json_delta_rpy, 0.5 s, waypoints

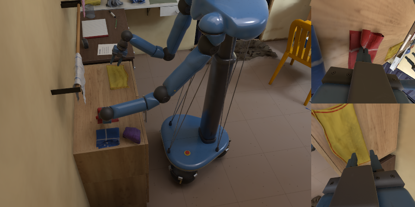R 553 -240 913, 42 0 -91, 90 -9 42, 40. L 647 170 826, 5 -64 -76, -4 -77 64, 3. Base. Camera 578 1391 2124, -13 -70 -71, -98 18 1

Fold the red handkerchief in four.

{"right": {"position": {"x": 0.0, "y": -0.1, "z": 0.2}}, "left": {"position": {"x": -9.6, "y": -0.9, "z": 2.0}, "rotation": {"roll": 5.7, "pitch": -0.4, "yaw": -0.3}, "grip": 0.15}, "base": {"forward": -0.1, "left": 0.0, "turn_left": 0.0}}
